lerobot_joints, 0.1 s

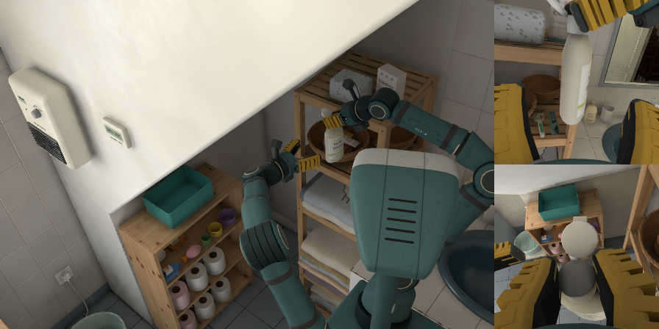R joints -27 -30 -15 108 145 -52 12, 403 -337 1480, 80 2 -59, -1 -100 -5, 26. L joints -30 28 6 100 86 60 62, 422 -230 1412, -22 -98 2, -98 22 2, 70. Torso joints 196. Camera -288 710 2418, 54 -52 -66, -74 -66 -9
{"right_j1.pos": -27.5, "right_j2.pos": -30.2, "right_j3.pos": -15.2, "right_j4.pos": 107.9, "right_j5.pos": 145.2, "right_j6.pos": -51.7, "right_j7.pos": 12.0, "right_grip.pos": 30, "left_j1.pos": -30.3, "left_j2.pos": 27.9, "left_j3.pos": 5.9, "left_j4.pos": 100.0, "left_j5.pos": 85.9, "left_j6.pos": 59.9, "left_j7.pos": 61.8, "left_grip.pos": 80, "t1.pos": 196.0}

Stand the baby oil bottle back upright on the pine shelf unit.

{"right_j1.pos": -25.0, "right_j2.pos": -33.0, "right_j3.pos": -13.7, "right_j4.pos": 106.5, "right_j5.pos": 143.6, "right_j6.pos": -55.6, "right_j7.pos": 12.5, "right_grip.pos": 19, "left_j1.pos": -30.3, "left_j2.pos": 27.9, "left_j3.pos": 5.9, "left_j4.pos": 100.0, "left_j5.pos": 85.9, "left_j6.pos": 59.9, "left_j7.pos": 61.8, "left_grip.pos": 79, "t1.pos": 196.1}
